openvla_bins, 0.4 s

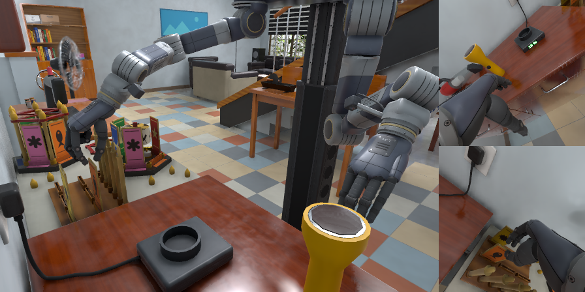R -312 27 644, -7 94 33, -77 16 -61, 14, tips 15 33 125, 23 61 126, 6 62 125, -10 40 66, -21 39 60. L 264 111 508, -1 93 37, 78 -23 59, 96, tips 15 12 123, 21 -106 124, 4 -106 125, -13 -107 122, -28 -104 102. Base. Camera 1181, 1 -93 -37

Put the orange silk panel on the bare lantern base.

128 139 134 127 129 128 0 128 133 128 128 122 128 128 124 128 128 128 128 128 128 128 128 128 128 128 128 128 255 128 128 128 128 128 128 128 128 128 128 128 128 128 128 128 128 128 128
